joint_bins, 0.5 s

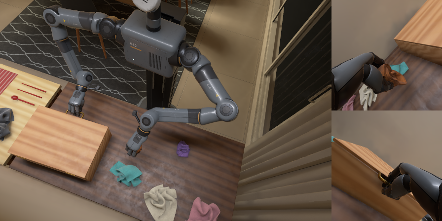R joints 35 92 -99 114 -67 -49 152, 455 -303 922, 51 7 -86, 85 10 51, 0, tips 17 38 124, 24 53 125, 6 51 125, -13 52 121. L joints 62 71 -89 131 24 -58 86, 516 110 1006, 2 -1 -100, -98 20 -2, 26, tips 17 -26 124, 25 -68 125, 6 -69 124, -14 -68 121. Torso joints 772. Base. Camera 774 319 2074, -44 -12 -89, -40 91 8

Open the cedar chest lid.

135 144 131 146 147 147 112 0 131 150 118 127 115 123 128 122 125 128 123 127 128 128 128 128 128 128 128 68 128 128 128 128 128 128 128 128 128 128 128 128 128 128 128 128
